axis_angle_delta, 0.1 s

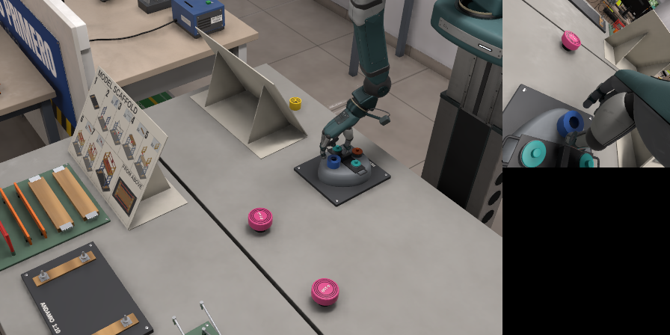R 438 -99 105, 0 0 -100, 96 -29 0, 31, tips 15 15 125, 15 78 126, 6 44 75. Base. Camera 1435 915 1269, -43 -62 -66, -82 57 0

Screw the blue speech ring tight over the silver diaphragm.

position: 0.0 0.0 -0.3; rotation: -0.85 -0.39 0.35 0.1; gripper: 3.1; thumb: 0.0 0.0 0.0; index: 0.1 0.0 0.0; middle: 0.0 0.0 0.0
base: 0.0 0.0 0.0
